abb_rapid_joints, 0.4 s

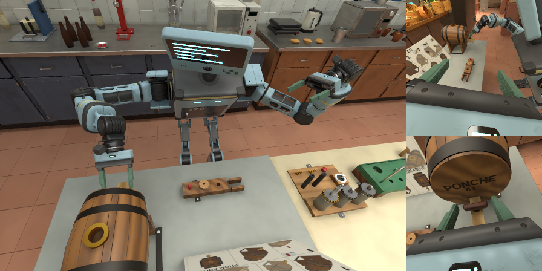R joints 145 73 -94 112 -110 63 42, 608 -391 198, 75 2 -67, 3 -100 1, 74. L joints 100 51 4 102 -55 98 -28, 420 304 401, 19 -93 -32, -96 -11 -25, 110. Torso joints 277. Base. Camera 959 -191 793, -67 15 -72, 17 98 5
T_ROB_R: MoveAbsJ [144.6,73.5,-94.3,112.1,-110.4,63.5,42.0], vmax, fine, tool0;
T_ROB_R: g_MoveTo 74.0;
T_ROB_L: MoveAbsJ [100.4,51.3,3.6,102.3,-54.5,98.0,-27.9], vmax, fine, tool0;
T_ROB_L: g_MoveTo 110.0;
Set_torso [276.8];
Set_base [0.0,0.0,0.0];

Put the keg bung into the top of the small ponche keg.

T_ROB_R: MoveAbsJ [146.0,70.5,-91.8,119.4,-111.0,68.6,49.2], vmax, fine, tool0;
T_ROB_L: MoveAbsJ [100.2,51.3,3.7,102.3,-54.5,98.0,-28.0], vmax, fine, tool0;
